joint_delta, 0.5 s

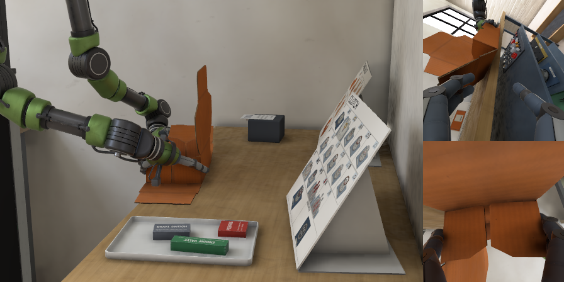R joints -4 -8 84 67 -42 165, 455 -11 919, -3 83 -56, -100 -3 1, 126, tips 0 -89 137, 12 75 143, -12 89 139. L joints 60 3 59 33 -97 -116, 347 323 882, 54 -84 -9, -30 -9 -95, 66, tips 0 42 146, 12 -40 147, -12 -41 146. Torso joints 795. Base. Camera 904 -1536 1367, -21 95 -23, 98 22 -1

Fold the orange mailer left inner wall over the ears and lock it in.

R500501496506502491500t500510506i500483505m500497502 L399449686551450526500t500501500i500500500m500500500 B500500500
